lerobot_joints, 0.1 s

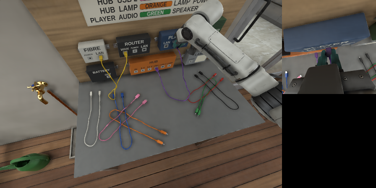R joints 51 61 -72 93 43 -79 31, 1002 -146 232, 54 0 -84, 0 -100 0, 16. Torso joints 494. Base. Head -14 57. Camera 510 178 602, 53 -13 -84, -24 -97 0
{"j1.pos": 51.2, "j2.pos": 60.9, "j3.pos": -72.1, "j4.pos": 92.6, "j5.pos": 43.2, "j6.pos": -78.6, "j7.pos": 31.2, "grip.pos": 17, "t1.pos": 494.1, "forward.pos": 0.0, "left.pos": 0.0, "turn_left.pos": 0.0, "pan.pos": -14.0, "tilt.pos": 57.0}

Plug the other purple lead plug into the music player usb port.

{"j1.pos": 51.3, "j2.pos": 60.8, "j3.pos": -72.2, "j4.pos": 92.8, "j5.pos": 43.2, "j6.pos": -78.7, "j7.pos": 31.2, "grip.pos": 33, "t1.pos": 494.1, "forward.pos": -0.1, "left.pos": 0.0, "turn_left.pos": 0.0, "pan.pos": -14.0, "tilt.pos": 57.0}
